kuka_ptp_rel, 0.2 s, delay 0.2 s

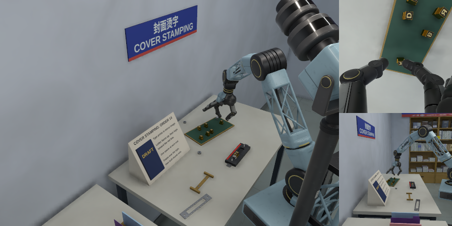R joints -5 32 -22 97 18 52 -51, 747 -121 92, 5 4 -100, 90 43 7, 28, tips 0 -27 176, 30 125 157, 0 25 178, -30 125 157. Torso joints 404. Base. Camera -398 897 1067, 74 -41 -53, -49 -87 -2

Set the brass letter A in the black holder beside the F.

PTP_REL {A1 0.44, A2 0.99, A3 0.32, A4 -0.57, A5 0.26, A6 -0.40, A7 -0.23}
GRIP(28.9)
